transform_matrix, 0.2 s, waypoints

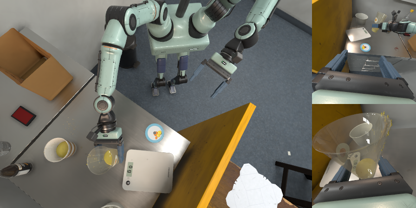R 611 -474 101, 89 -8 -45, -18 -97 -18, 76. L 411 -81 227, 55 -66 -52, -77 -64 0, 94. Camera 587 -348 750, -25 14 -96, 18 98 9
right matrix: 0.423 -0.181 0.888 0.611 -0.245 -0.966 -0.080 -0.474 0.872 -0.184 -0.453 0.101; gripper: 0.076
left matrix: 0.335 -0.767 0.547 0.411 -0.398 -0.642 -0.656 -0.081 0.854 0.002 -0.520 0.227; gripper: 0.094

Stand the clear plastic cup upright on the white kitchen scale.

right matrix: 0.451 -0.071 0.890 0.646 -0.141 -0.990 -0.008 -0.417 0.881 -0.122 -0.457 0.108; gripper: 0.074
left matrix: 0.335 -0.767 0.547 0.411 -0.397 -0.641 -0.656 -0.081 0.854 0.003 -0.520 0.227
